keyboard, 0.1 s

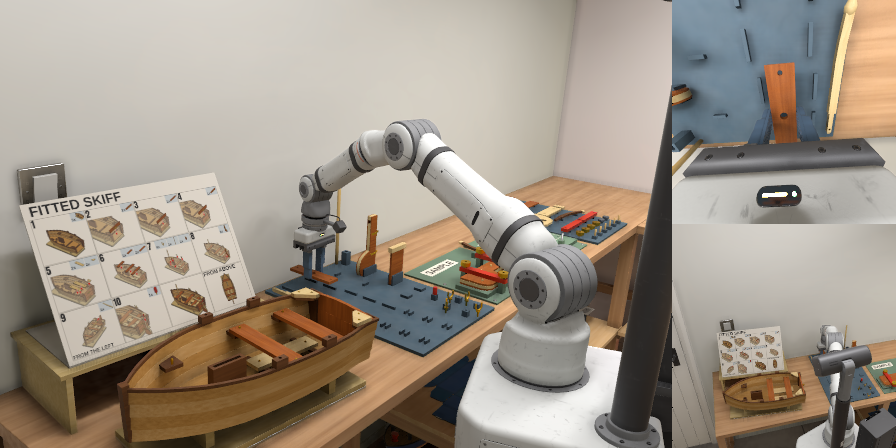R -35 640 1593, 0 100 0, -63 0 -77, 34. Camera 698, 1 30 95, 100 -4 0

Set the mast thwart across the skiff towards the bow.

> a1 r17 s16 x33
